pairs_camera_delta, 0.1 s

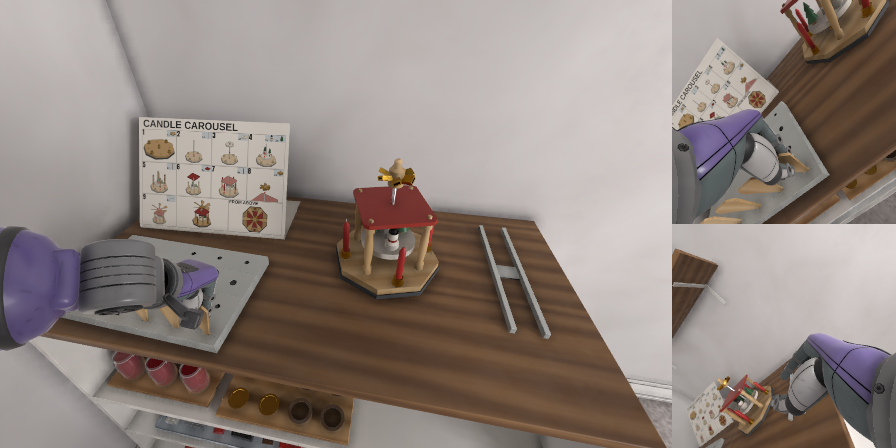R 504 129 324, -87 -13 48, 47 -53 71, 15, tips 15 26 125, 15 68 126, 7 43 74, -10 41 66. L -235 154 523, -21 77 60, -23 56 -80, 0, tips 15 -36 124, 24 -50 125, 7 -51 125, -10 -41 63. Base. Head 9 36. Camera 1315, 0 -81 -59

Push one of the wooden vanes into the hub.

R: position x=+0 y=+0 z=+0 grip=-1 thumb thumb_x=+0 thumb_y=+0 thumb_z=+0 index index_x=+0 index_y=+0 index_z=+0 middle middle_x=+0 middle_y=+0 middle_z=+0 ring ring_x=+0 ring_y=+0 ring_z=-1 | L: position x=+1 y=-18 z=-13 rotation rx=-0.5 ry=+0.4 rz=+0.3 thumb thumb_x=+1 thumb_y=-9 thumb_z=-2 index index_x=-1 index_y=+2 index_z=-1 middle middle_x=+0 middle_y=+3 middle_z=-1 ring ring_x=+0 ring_y=+0 ring_z=-2
